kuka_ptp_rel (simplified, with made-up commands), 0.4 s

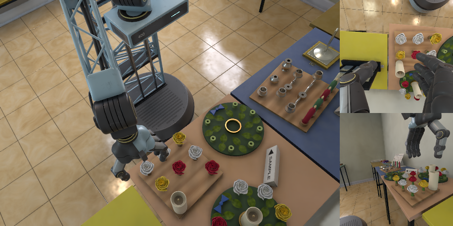R joints 53 38 25 90 -17 53 -113, 666 -422 1056, 6 0 -100, 0 100 0, 100, tips 0 -64 176, 30 59 178, 0 59 178, -30 59 178. Torso joints 544. Camera 999 -500 1825, -45 29 -84, 65 76 -9

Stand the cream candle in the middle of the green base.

PTP_REL {A1 -6.55, A2 6.52, A3 -0.74, A4 -11.19, A5 -0.97, A6 3.44, A7 3.53}
GRIP(96.2)
SET_thumb({thumb_x 0.0, thumb_y 5.8, thumb_z 0.0})
SET_index({index_x 0.0, index_y -0.3, index_z 0.0})
SET_middle({middle_x 0.0, middle_y -0.3, middle_z 0.0})
SET_ring({ring_x 0.0, ring_y -0.3, ring_z 0.0})
